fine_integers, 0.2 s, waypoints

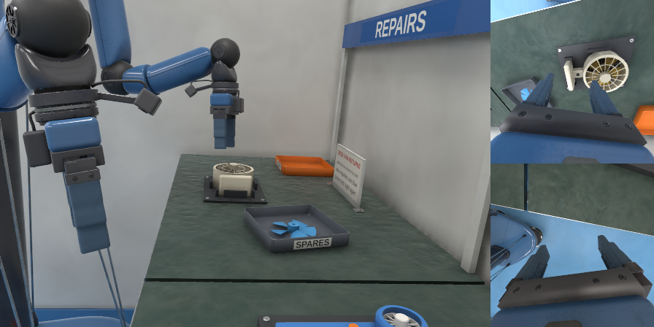R 450 -442 146, 17 -2 -98, 62 -78 12, 94. L 461 145 141, 8 -12 -99, 5 99 -11, 69. Base. Camera 700 -825 335, -18 95 -24, 98 20 7
45049,-44206,14630,28833,10180,2450,9400,46126,14507,14089,631,30494,-1771,6860,0,0,0

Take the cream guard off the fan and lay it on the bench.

45037,-44199,14639,28830,10180,2452,9400,46254,15671,13664,7263,29542,-1121,6460,-1,6,0
